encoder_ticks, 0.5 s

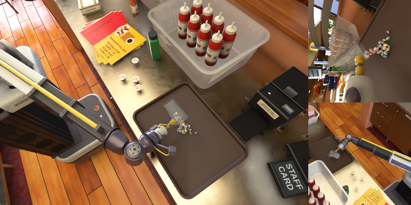R joints 65 87 140 159 73 -76 144, 557 -672 87, 94 18 -29, -11 -63 -76, 0. Torso joints 602. Camera 432 -861 735, 15 42 -90, 84 -53 -11
2791,3039,140,159,2883,1183,3689,0,602

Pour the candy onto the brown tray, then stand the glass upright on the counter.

2790,3038,137,156,2898,1160,3772,0,602
